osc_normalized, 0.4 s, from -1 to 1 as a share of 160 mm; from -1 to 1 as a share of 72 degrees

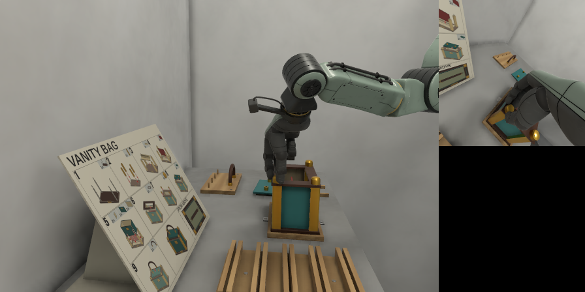R 627 200 156, 1 0 -100, 23 -97 0, 17, tips 15 37 148, 31 72 150, 8 73 149, -14 51 67. Base. Camera 615 1001 373, 18 -97 -18, -98 -19 -1

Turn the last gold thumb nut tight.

[-0.002, 0.001, -0.007, 0.002, 0.005, 0.373, 0.50, 0.020, -0.045, 0.003, 0.000, 0.036, 0.000, 0.000, 0.041, 0.000, 0.007, -0.014, 0.060, 0.000, 0.000, 0.000]
